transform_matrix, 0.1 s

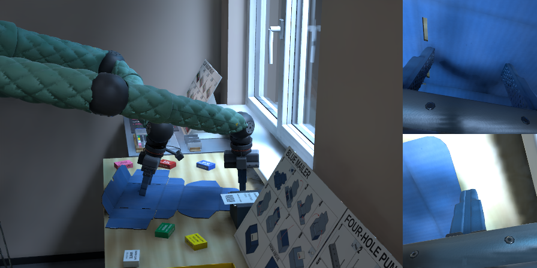R 1000 14 40, 5 0 -100, 99 -11 5, 0. L 680 80 17, -25 3 -97, -11 -99 0, 90. Base. Camera 836 -1844 798, 2 95 -30, 100 -2 0
right matrix: 0.106 0.993 0.052 1.000 0.994 -0.107 0.000 0.014 0.006 0.051 -0.999 0.040; gripper: 0.000
left matrix: 0.961 -0.111 -0.255 0.680 -0.107 -0.994 0.029 0.080 -0.257 0.000 -0.967 0.017; gripper: 0.090
base: 0.000 0.000 0.000

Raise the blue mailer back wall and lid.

right matrix: 0.107 0.993 0.059 1.002 0.994 -0.107 -0.004 0.015 0.003 0.059 -0.998 0.030
left matrix: 0.960 -0.112 -0.256 0.678 -0.107 -0.994 0.032 0.080 -0.258 -0.003 -0.966 0.003
